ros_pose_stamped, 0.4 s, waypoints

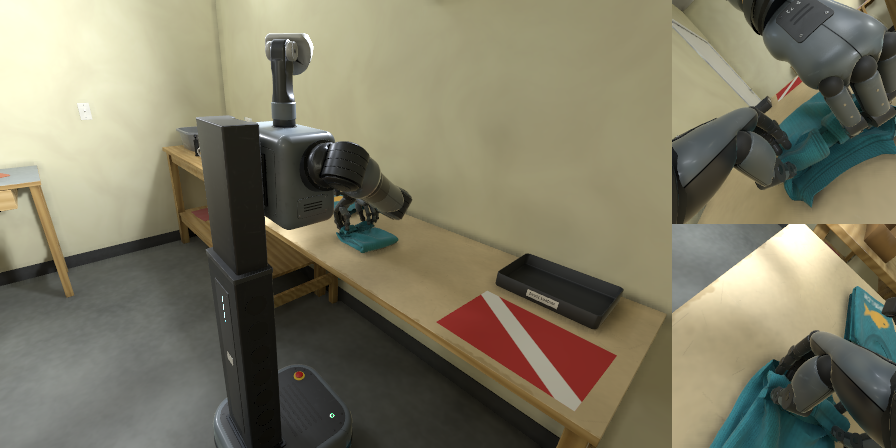R 431 193 848, -2 -37 -93, 3 93 -37, 20, tips 17 28 123, 25 64 125, 6 64 126, -14 68 123. L 558 194 846, -1 -37 -93, 4 93 -37, 22, tips 17 -29 124, 25 -67 125, 6 -68 125, -14 -68 123. Base. Camera -430 -855 1448, 56 73 -40, 80 -61 2
right_pose: {position: {x: 0.4306, y: 0.1934, z: 0.8483}, orientation: {x: -0.017, y: -0.982, z: 0.186, w: 0.005}}
right_gripper: {position: 0.0198}
right_thumb: {thumb_x: 0.0171, thumb_y: 0.0276, thumb_z: 0.1229}
right_index: {index_x: 0.0250, index_y: 0.0635, index_z: 0.1252}
right_middle: {middle_x: 0.0056, middle_y: 0.0644, middle_z: 0.1255}
right_ring: {ring_x: -0.0144, ring_y: 0.0677, ring_z: 0.1226}
left_pose: {position: {x: 0.5577, y: 0.1939, z: 0.8463}, orientation: {x: -0.022, y: -0.982, z: 0.189, w: 0.002}}
left_gripper: {position: 0.0215}
left_thumb: {thumb_x: 0.0166, thumb_y: -0.0294, thumb_z: 0.1236}
left_index: {index_x: 0.0253, index_y: -0.0668, index_z: 0.1247}
left_middle: {middle_x: 0.0056, middle_y: -0.0681, middle_z: 0.1248}
left_ring: {ring_x: -0.0144, ring_y: -0.0678, ring_z: 0.1227}
base: {forward: 0.0000, left: 0.0000, turn_left: 0.000}

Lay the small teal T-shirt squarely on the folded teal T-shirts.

right_pose: {position: {x: 0.4304, y: 0.1935, z: 0.8485}, orientation: {x: -0.017, y: -0.982, z: 0.186, w: 0.005}}
right_gripper: {position: 0.0396}
right_thumb: {thumb_x: 0.0172, thumb_y: 0.0191, thumb_z: 0.1233}
right_index: {index_x: 0.0264, index_y: 0.0748, index_z: 0.1243}
right_middle: {middle_x: 0.0056, middle_y: 0.0754, middle_z: 0.1243}
right_ring: {ring_x: -0.0151, ring_y: 0.0744, ring_z: 0.1207}
left_pose: {position: {x: 0.5576, y: 0.1936, z: 0.8464}, orientation: {x: -0.022, y: -0.982, z: 0.189, w: 0.003}}
left_gripper: {position: 0.0398}
left_thumb: {thumb_x: 0.0166, thumb_y: -0.0181, thumb_z: 0.1239}
left_index: {index_x: 0.0257, index_y: -0.0754, index_z: 0.1249}
left_middle: {middle_x: 0.0056, middle_y: -0.0752, middle_z: 0.1249}
left_ring: {ring_x: -0.0151, ring_y: -0.0744, ring_z: 0.1209}
